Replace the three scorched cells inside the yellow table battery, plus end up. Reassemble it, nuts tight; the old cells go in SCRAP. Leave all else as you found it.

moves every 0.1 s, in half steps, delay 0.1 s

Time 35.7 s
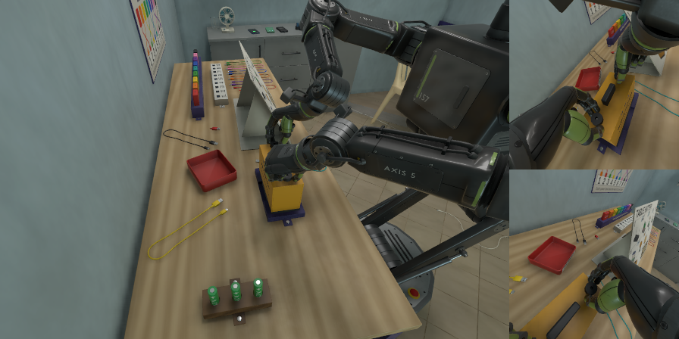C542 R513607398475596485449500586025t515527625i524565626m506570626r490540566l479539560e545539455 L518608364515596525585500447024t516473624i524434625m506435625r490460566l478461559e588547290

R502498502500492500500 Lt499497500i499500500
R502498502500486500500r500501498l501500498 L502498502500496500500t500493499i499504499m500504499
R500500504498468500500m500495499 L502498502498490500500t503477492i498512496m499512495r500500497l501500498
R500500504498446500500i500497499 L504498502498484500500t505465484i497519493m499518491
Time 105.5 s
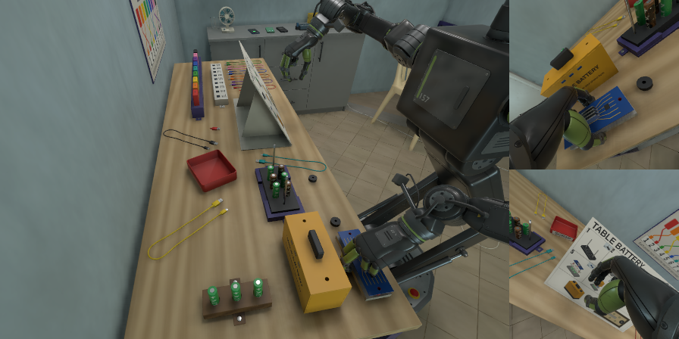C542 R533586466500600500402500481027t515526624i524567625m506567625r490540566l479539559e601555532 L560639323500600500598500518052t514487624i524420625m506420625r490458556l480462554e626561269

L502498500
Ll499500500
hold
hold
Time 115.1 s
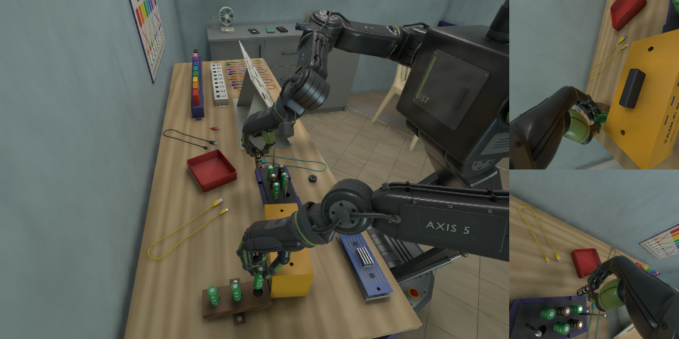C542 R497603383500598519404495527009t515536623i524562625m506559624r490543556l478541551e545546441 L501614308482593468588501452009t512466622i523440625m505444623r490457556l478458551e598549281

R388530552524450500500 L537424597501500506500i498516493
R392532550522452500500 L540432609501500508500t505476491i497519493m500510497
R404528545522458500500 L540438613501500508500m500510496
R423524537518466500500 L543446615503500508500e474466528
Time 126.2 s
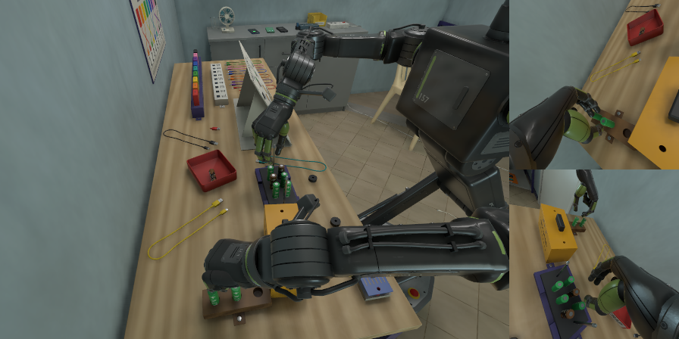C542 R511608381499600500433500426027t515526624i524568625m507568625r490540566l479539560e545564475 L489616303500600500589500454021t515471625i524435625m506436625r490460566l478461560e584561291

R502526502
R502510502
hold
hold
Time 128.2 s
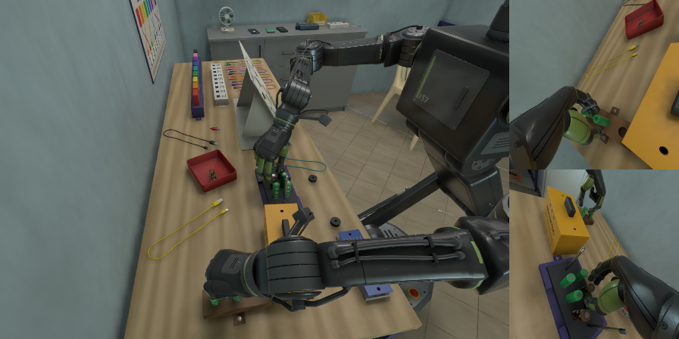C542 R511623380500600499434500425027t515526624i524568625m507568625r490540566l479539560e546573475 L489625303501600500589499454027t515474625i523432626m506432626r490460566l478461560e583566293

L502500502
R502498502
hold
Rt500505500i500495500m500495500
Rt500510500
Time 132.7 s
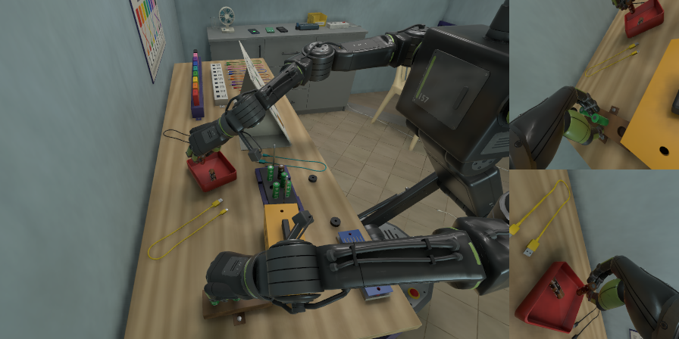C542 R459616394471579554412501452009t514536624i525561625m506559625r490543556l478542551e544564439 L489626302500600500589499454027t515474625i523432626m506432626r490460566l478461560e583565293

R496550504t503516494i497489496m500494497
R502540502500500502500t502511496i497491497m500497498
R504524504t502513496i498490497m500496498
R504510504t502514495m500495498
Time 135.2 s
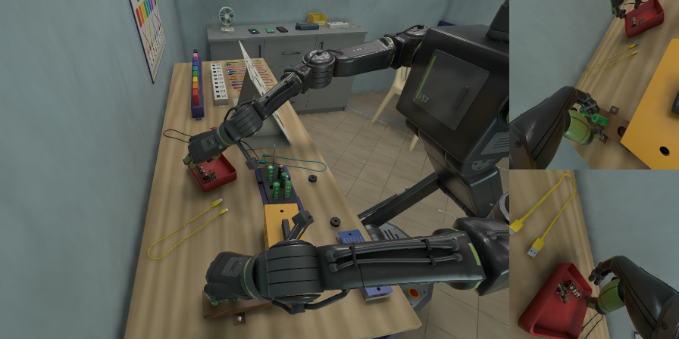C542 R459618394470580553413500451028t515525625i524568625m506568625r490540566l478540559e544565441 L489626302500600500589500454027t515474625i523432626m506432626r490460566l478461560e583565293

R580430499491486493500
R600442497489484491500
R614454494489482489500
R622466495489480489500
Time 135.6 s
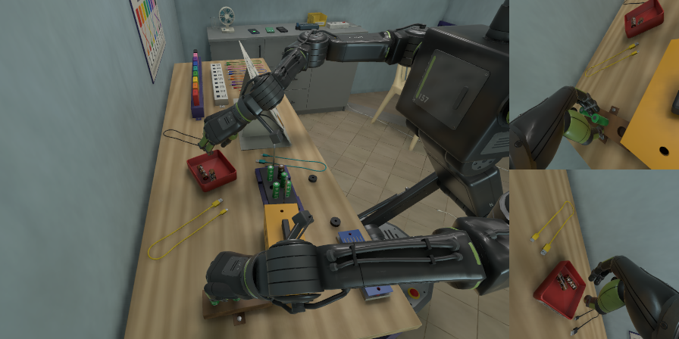C542 R474606393469583545418500443028t515525625i524568625m506568625r490540566l479539560e542559456 L489626303500600500589500454027t515474625i523432626m506432626r490460566l478461560e583565293

R624474495489480489500
R626486495487480487500e509494555
R624498495487478487500
R606516496491482489500
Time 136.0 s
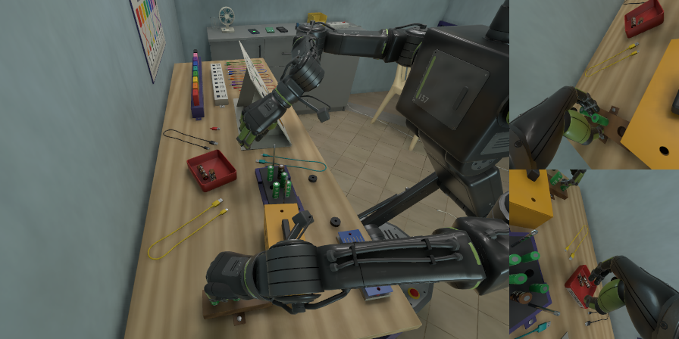C542 R503602391469590531429500430028t515525625i524568625m506568625r490540566l479539560e544557472 L489626303501600500589499454027t515474625i523432626m506432626r490460566l478461560e583566293

R584528496493486491500
R552544497495492494500
R522554500
R506548501
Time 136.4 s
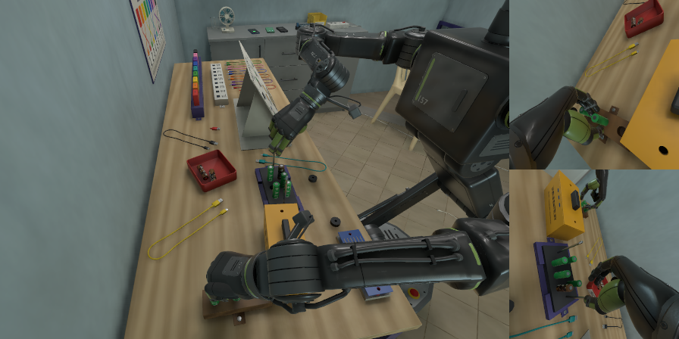C542 R518608390471592524435500424028t515525625i524568625m506568625r490540566l479539560e545561475 L489626303500600500589499454027t515474625i523432626m506432626r490460566l478461560e583566293

R502532502500500498500
R502514502
hold
hold
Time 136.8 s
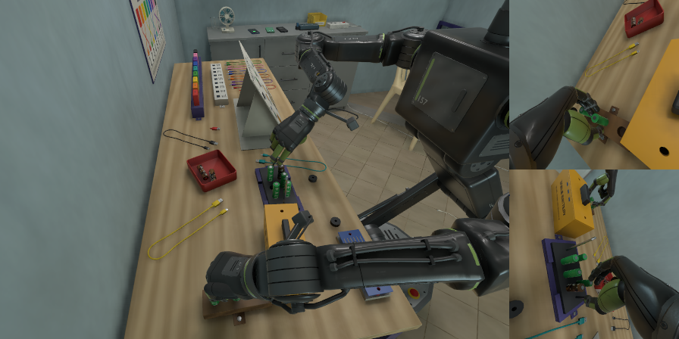C542 R518615390472593524435500424028t515525625i524568625m506568625r490540566l479539560e545566475 L489626303501600500589499454027t515474625i523432626m506432626r490460566l478461560e583566293

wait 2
R502508502
R502518502
R502528502
R502532500
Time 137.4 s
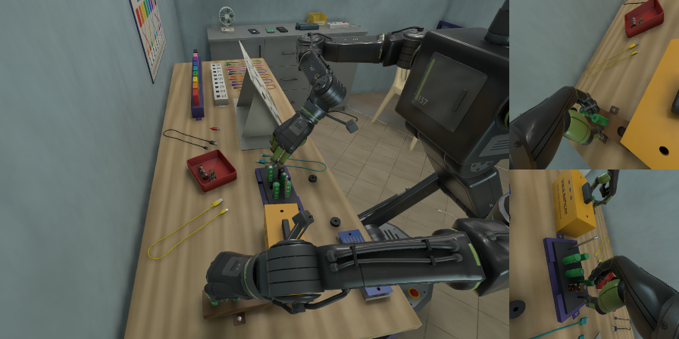C542 R518618390472593524435500424028t515525625i524568625m506568625r490540566l479539560e545567475 L489626302500600500589500454027t515474625i523432626m506432626r490460566l478461560e583566293

R502526500
R502516502500502502500
hold
R502500502
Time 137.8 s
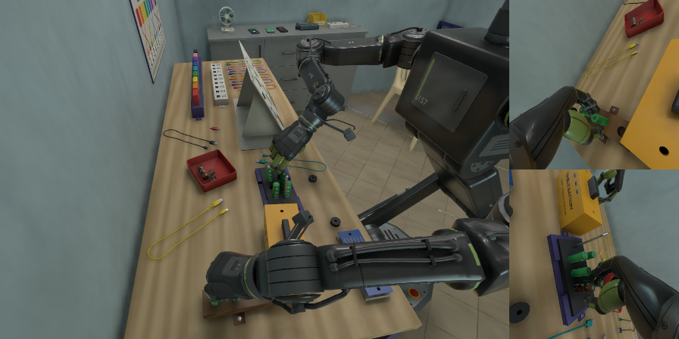C542 R519624390472593525435500424028t515525625i524568625m506568625r490540566l479539560e545571475 L489626302500600500589499454027t515474625i523432626m506432626r490460566l478461560e583566293

hold
hold
Rt500506500i500490500m500495500
hold
Rt500506500i500494500m500495500
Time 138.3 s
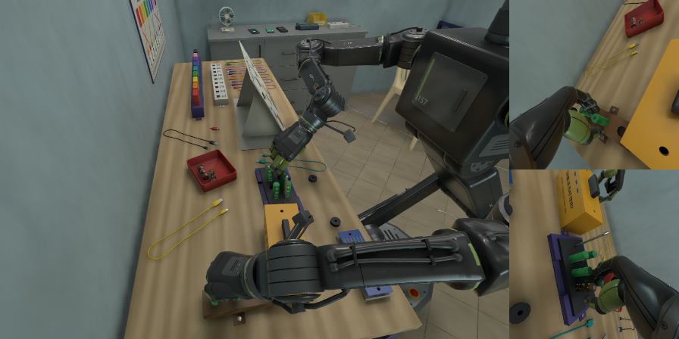C542 R518623390471593525435500424021t515528625i524563626m506565625r490540566l479539560e545571474 L489626303500600500589500454027t515474625i523432626m506432626r490460566l478461560e583566293

Rt500506500i500497500m500495500
Rt500502499m500499500
Rt501511496i499492497m500496498r500500499l500501499
Rt503519493i498488495m499493496r500500497l500500497
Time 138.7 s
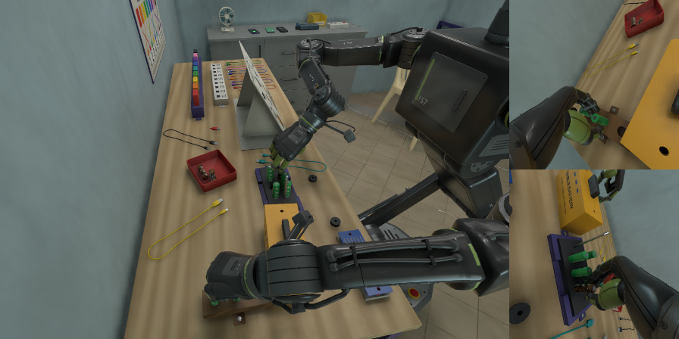C542 R518623390471593524435500424014t514532625i524561626m506561625r490540566l479539560e545571474 L489626302500600500589500454027t515474625i523432626m506432626r490460566l478461560e583566293

Rt503521492i497488495m499492496l501500497
Rt503523491i497486494m500492496r500500497l501500497
Rt503518494i497487496m500495498r500500497l501501497
Rt503518493i498487495r500500497
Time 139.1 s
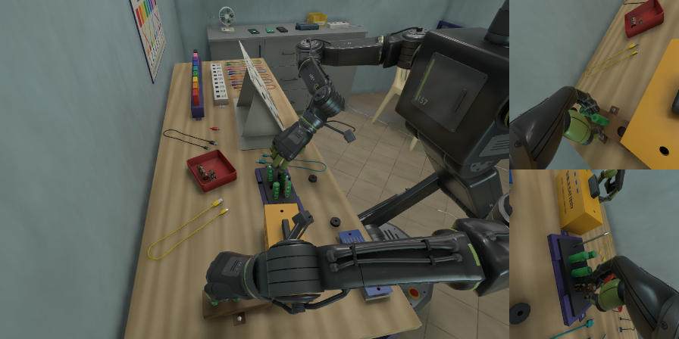C542 R518623390471593524435500424010t514535624i524560625m506559624r490540563l479539557e545571474 L489626302500600500589499454027t515474625i523432626m506432626r490460566l478461560e583566293

Rr500500497l500500498
Rt503517494r500501497l500500498
hold
R502490502r500501498l500501498
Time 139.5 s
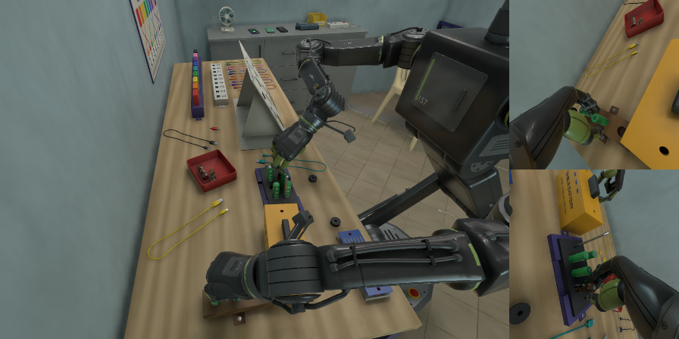C542 R518623390471593524435500424010t514535624i525560625m506559624r490540559l479540554e545571475 L489626302500600500589500454027t515474625i523432626m506432626r490460566l478461560e583566293

R502476502i497488496
R502454502t503516495r499501498
R502430502l500501499e496458504
R498412502
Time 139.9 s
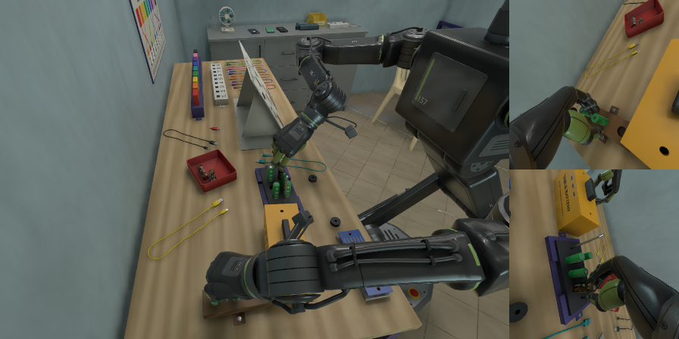C542 R519617390471593524435500424010t514534624i524560626m506559624r490541557l479541552e545566475 L489626303500600500589500454027t515474625i523432626m506432626r490460566l478461560e583566293

R496402502500502500500m500496498r500502499
R479410508501510506500
R453430514503520514500
R428458523504532520500t503515495
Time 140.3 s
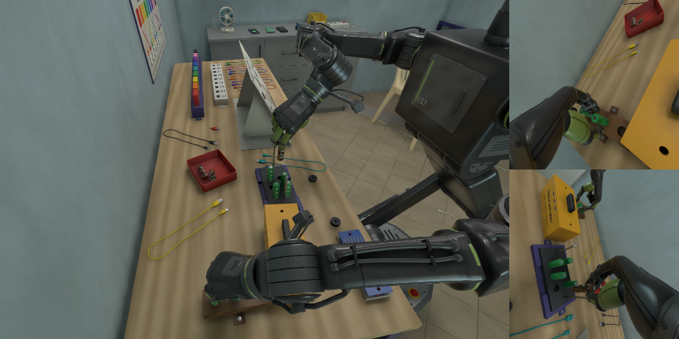C542 R515598391470592526431498428010t514534624i524560626m506559624r490543556l478542551e545556474 L489626302500600500589500454027t515474625i523432626m506432626r490460566l478461560e583566293

R408486528506542526500t503514495e493490468
R396512532507546530500t503517494i498487495m500495498e493500463
R392528530507546532500t504519493i497485495m500494498
R392544532507548530500t504522491i497484494m500493497
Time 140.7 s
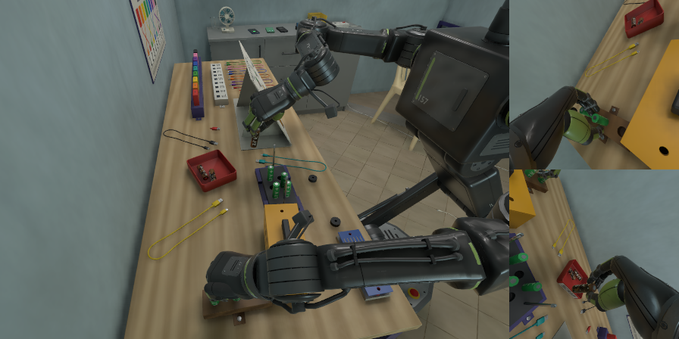C542 R497595396464585538415487448010t514534624i524560626m506559624r490543556l478542551e544555468 L489625303500600500589500454027t515474625i523432626m506432626r490460566l478461560e583566293

R392552532507548532500
R404558531507542530500t504521492
R420558525506534524500t504520493i497485494
R446548519504524518500
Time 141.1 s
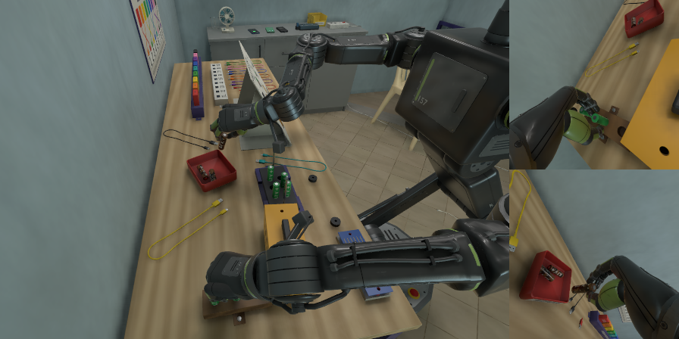C542 R474605403463575554407470478010t514535624i524560626m506559624r490543556l478542551e543564455 L489626302500600500589500454027t515474625i523432626m506432626r490460566l478461560e583566293

R471536511501512512500t504518493m500494497e504524459
R491520507501504506500t504518494i497486495m500495498
R498506504t504514495i497488495m500497498
Rt503512496i497489496m500498499
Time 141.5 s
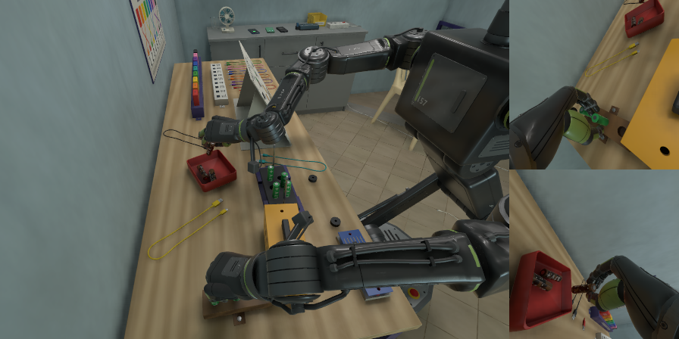C542 R466613405463571560408463488010t514534624i525560626m506559624r490543556l478542551e543569446 L489626302500600500589500454027t515474625i523432626m506432626r490460566l478461560e583566293

Rt503511497
Rt504513496m500497499
Rt504515495i497488495
hold
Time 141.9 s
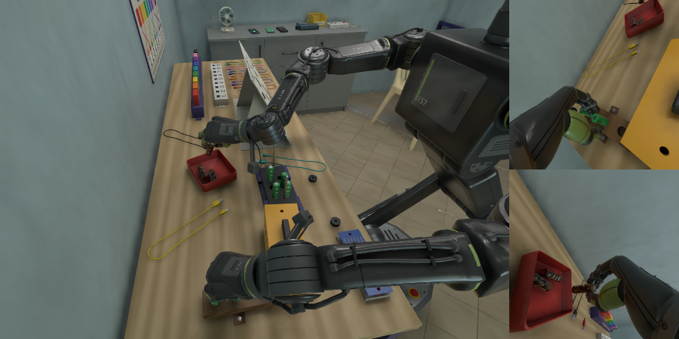C542 R466613405463571560408462488011t514534624i524560626m506559624r490543556l478542551e543569446 L489626302500600500589499454027t515474625i523432626m506432626r490460566l478461560e583566293

R504506500
R506518497t504516494i498487495m500496498
R506532497t504517494i498486495
R504546500m500495498
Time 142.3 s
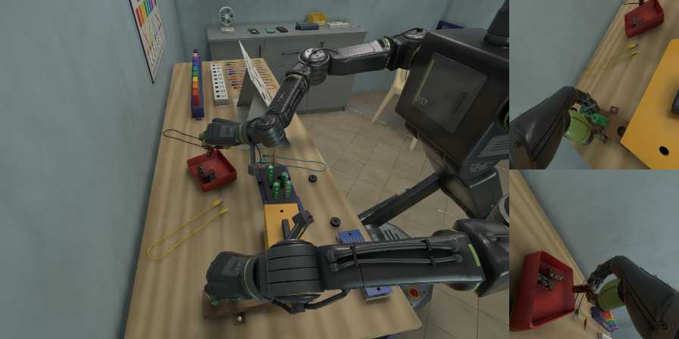C542 R466616404463571560408462488010t515534624i523560625m506559624r490543556l478542551e544572445 L489626302500600500589500454027t515474625i523432626m506432626r490460566l478461560e583566293

R502546502t503518494
R502532502i498485494
R502516502
hold
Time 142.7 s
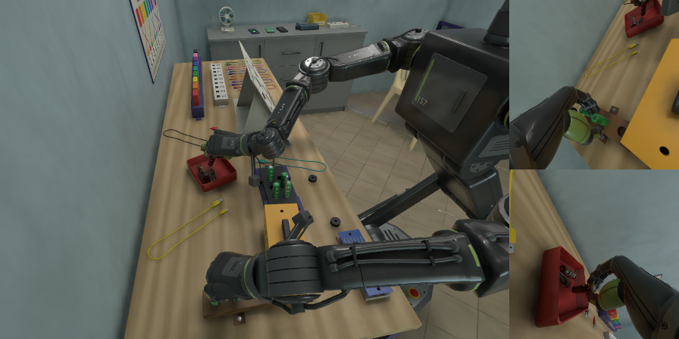C542 R466625404463571560408463488010t514534624i525560625m506559624r490543556l478542551e545576443 L489626302501600500589499454027t515474625i523432626m506432626r490460566l478461560e583566293

Rt504517494i496486495
hold
hold
Rt502508498i499493498m500498499 Lt500494500i500506500m500506500
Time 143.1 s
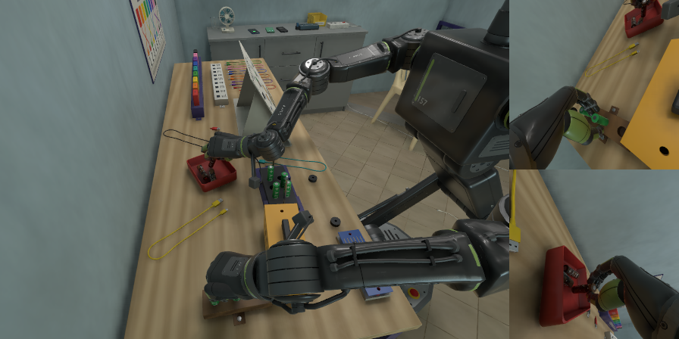C542 R466625404463571560408463488010t514534624i523560626m506559624r490543556l478542551e545576443 L489626302500600500589500454027t515474625i523432626m506432626r490460566l478461560e583566293

Rt499500500i501500500m501500500
Rt500498500i501502500m500502500 Lt500494500i500506500m500506500
Rt500496500i500504500m500504500 Lt500495500i500505500m500505500
Rt500490500i500511499m500511500r500499502l500499501 Lt500497499i500503499m500503499
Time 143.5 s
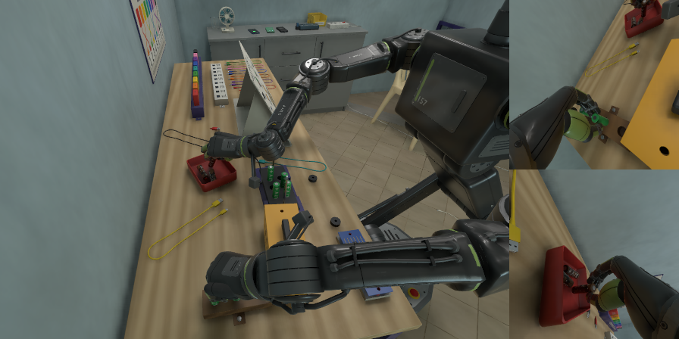C542 R466625404463571560408463488014t514532624i524561626m507560624r490543556l478542551e545576443 L489626302500600500589500454016t515468625i523438626m506438626r490460566l478461560e583566293

Rt500490500i500511499m500511501r500496503l501497503 Lt501486495i499508497m500507496r500499498l501500498
Rt501493500i500507500r500499505l501498505 Lt503476490i498512495m500511494r500500497l501500497
Rr500499504 Lt503476490r500500497
Ri499500500r500501505l500500502 Lt503475490i498513495m499511495r500500497l501500497
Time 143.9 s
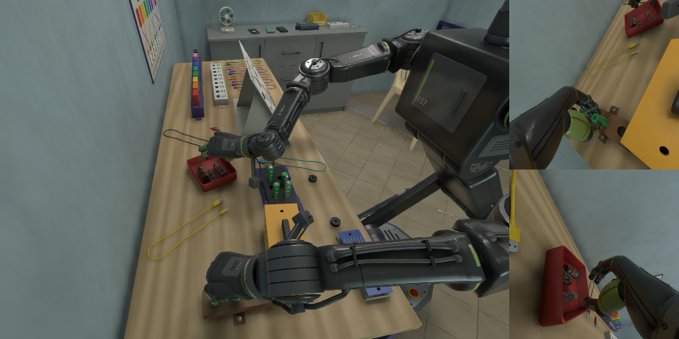C542 R466625404463571560408462488035t515522624i524573625m507572625r490541560l479539555e545576443 L489626302500600500589499454009t515465624i524440625m506441625r490460564l479461558e583566293

Rl500501503 Lt503475489i497514494m499512494r500500497
Rr500500502 Lt503476490i497514495r500500497l501500498
Rr500500502l500500502 Lt503477491i497513495m500511495r500500497l500500498
Rl500500501 Lt502478491m500510495l500500498
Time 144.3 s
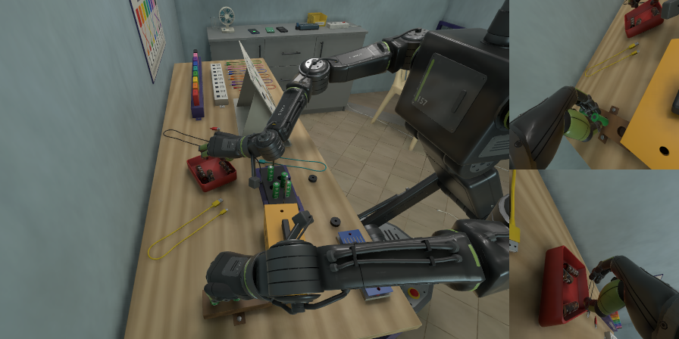C542 R466625404463571560408462488036t515521624i523572625m507572625r490541564l478540558e545576443 L489626302500600500589500454009t515464623i524440625m505441625r490460560l479461555e583566293

Rr500499501 Lt502479491r500499498l500499498
R502488504r500499501l501500501 Lt502480492i498513495m500509496r500499498l500499498
R502474504 Lt502481492
R502446504 L502488502r499499499l500499499
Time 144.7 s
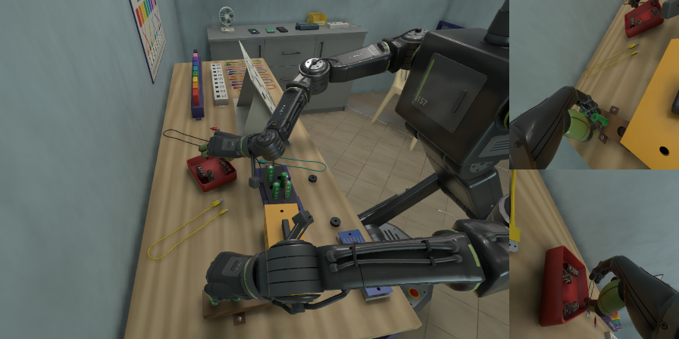C542 R466624404463571560408462488036t515521624i523572625m507572625r490540566l479540559e545575444 L489626302500600500589500454009t515465623i524440625m505441625r490459557l479460552e583566293

R504416504e491452511 L502472502t502481493i498512496
R511392507498500498500e492436527 L505454506r500499499l500499499
R518376516496500496500e493430539 L507442507
R529370528491498495500e497432555 L509436527500500498500
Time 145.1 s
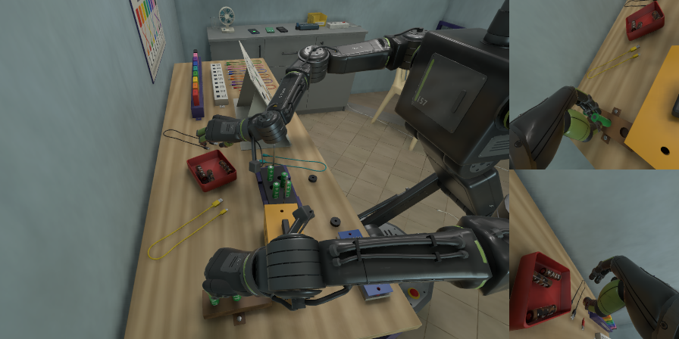C542 R468605405463572559408463488036t515521624i523572625m507572625r490540566l479539559e543563450 L489620303500600500589500454009t515465623i525440625m506441625r490459556l478459551e584562292

R540376539489496493500e502432570 L515438559r499498499
R551384552485496489500 L524444588501500494500
R564396562483496486500 L532452608501500492500
R575408571481494486500 L535456621501500492500e497458510
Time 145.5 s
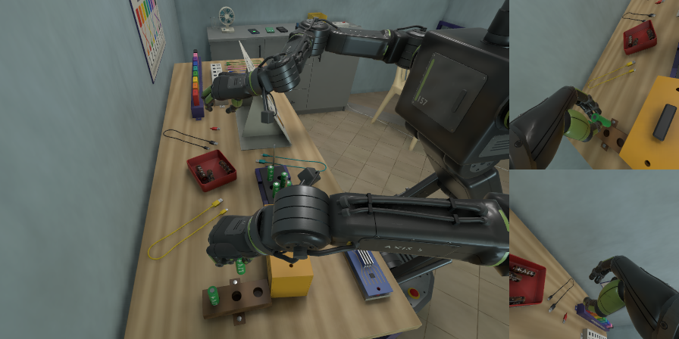C542 R477580414466579551406468489036t515521624i523572625m507572625r490540566l479539559e544550468 L492608316504600501589497454009t515465624i525440625m506441625r490457556l478459551e586554291

R584426581478494484500 L536464625501500492500t502482493i497511496m500508497e488460519
R588446586476494480500 L534470625501500492500e480466528
R593462590474494478500 L536478625501500492500e475470534
R595478594474494480500 L536482627503500492500e472472541
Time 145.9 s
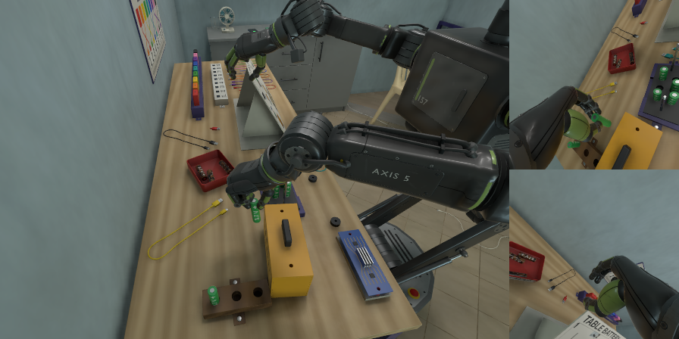C542 R492568428473588538404476488036t515521624i523572625m507572625r490540566l479539559e550546486 L499601339508600501589493454009t515465624i524440625m506441625r490457556l478459551e584547294

R597492594474492480500 L536486627503500492500e468474549
R597510594474492478500 L535494621501500492500t502483494e467480553
R597524592474494478500 L532504614501500492500m500507497e467486555
R590540584476494480500 L526518588e472498545
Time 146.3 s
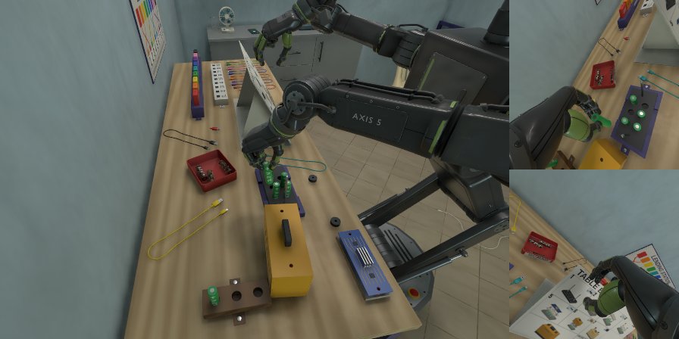C542 R513566447485597519402487486036t515521624i523572625m507572625r490540566l479540559e566550511 L506599366515599502588488454009t515465624i524440625m506441625r490457556l478459551e578541304

R581558577478494480500 L517536553502500498500e480510528
R566566558480496484500 L510552521e485520515
R543562534487498491500 L502562504
R524550516493498495500 L502558498
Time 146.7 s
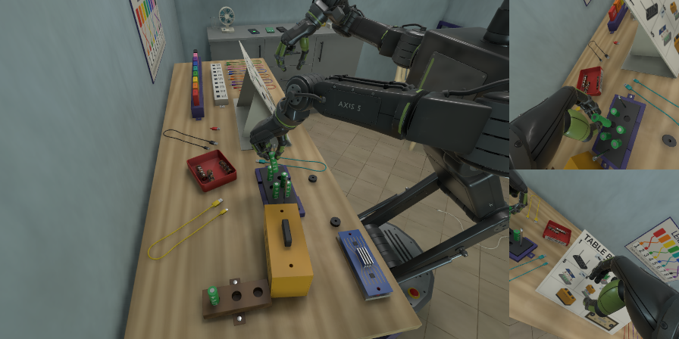C542 R531580465498600501402498483036t515521624i523572625m507572625r490540566l479540559e596558531 L510608380517598503588486454009t515465624i524440625m506441625r490457556l478459551e572544311

R509530507 L502542496
R504512502 L502522498
R502502500 L502506500
hold
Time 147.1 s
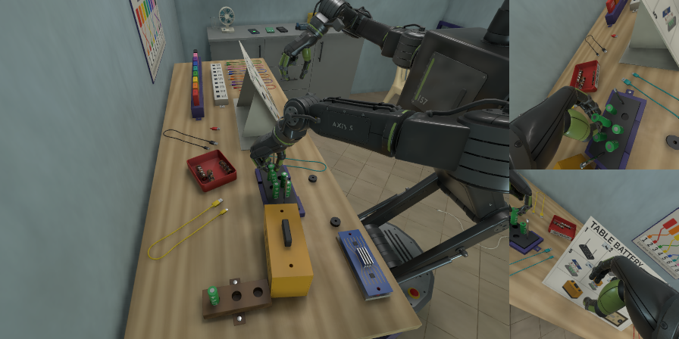C542 R533586466500600500402500482036t515521624i523572625m507572625r490540566l479540559e600559532 L510616380517598503588486454009t515465624i524440625m506441625r490457556l478459551e572548311

hold
hold
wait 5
R504496496 L501498494
hold
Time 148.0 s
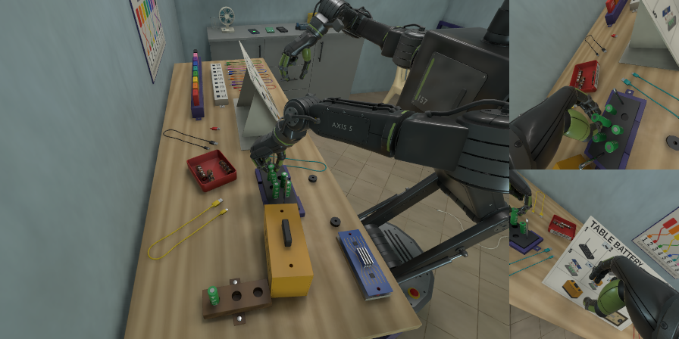C542 R533586466500600500402500482036t515521624i523572625m507572625r490540566l479539559e600559532 L510616380517598503588486454009t515465624i524440625m506441625r490457556l478459551e572548310

hold
hold
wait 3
L502500498
L502504498504500502500
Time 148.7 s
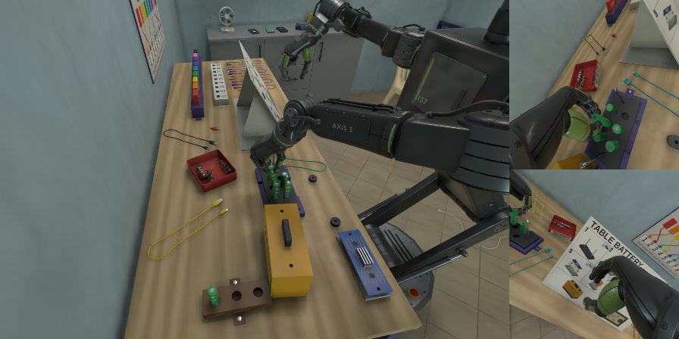C542 R533586466500600500402500482036t515521624i523572625m507572625r490540566l479539559e600559532 L510616380517598503588486454009t515465624i524440625m506441625r490457556l478459551e572548310

L504508496504500504500
L504510496504500504500
L504510498
L502508500
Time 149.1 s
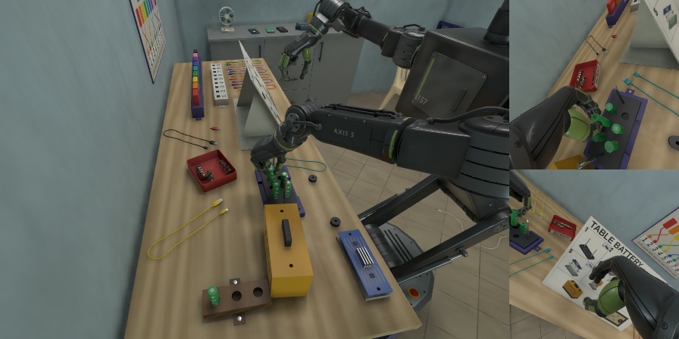C542 R533586466500600500402500482036t515521624i523572625m507572625r490540566l479539559e600559532 L510618379515599505588489454009t515465624i524440625m506441625r490457556l478459551e572549309

L502508500
L502508498
L502508498
L500506496
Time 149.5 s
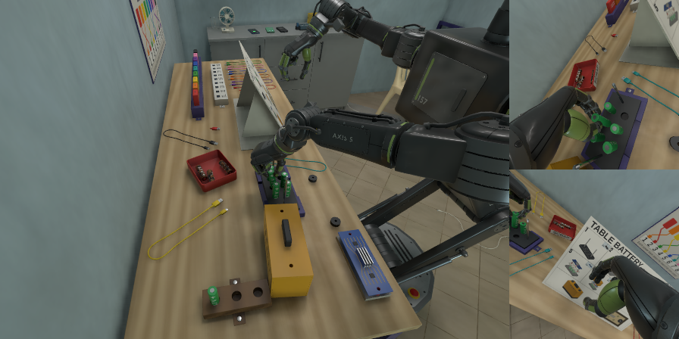C542 R533586466500600500402500482036t515521624i523572625m507572625r490540566l479539559e600559532 L510621379515599506588489453009t515465624i524440625m506441625r490457556l478459551e572551309

L498502498500500502500
L504500500499500510500
L512500501495500516500e506480495
L516500501496500520500e507480493
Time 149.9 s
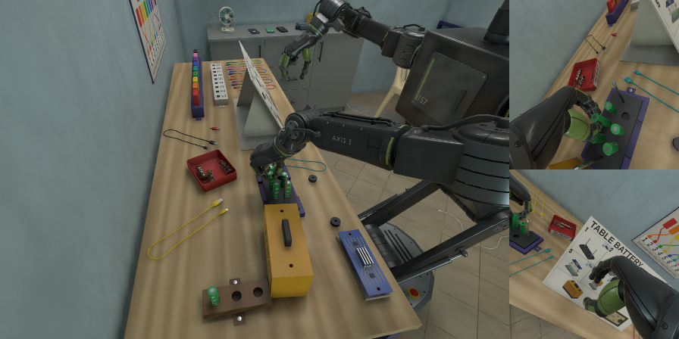C542 R533586466500600500402500482036t515521624i523572625m507572625r490540566l479539559e600559532 L510622379511599505588493454009t515465624i524440625m506441625r490457556l478459551e573549308

R504498498 L514502501498500520500e505490493
L514504501497500516500
L508504499
L504510498
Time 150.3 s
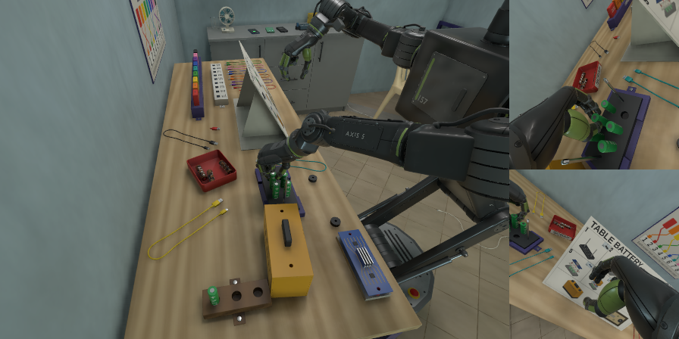C542 R533586466500600500402500482036t515521624i523572625m507572625r490540566l479540559e600559532 L512623380499600503588502453009t515465624i524440625m506441625r490457556l478459551e574548307

L502510498
L502508500
hold
hold
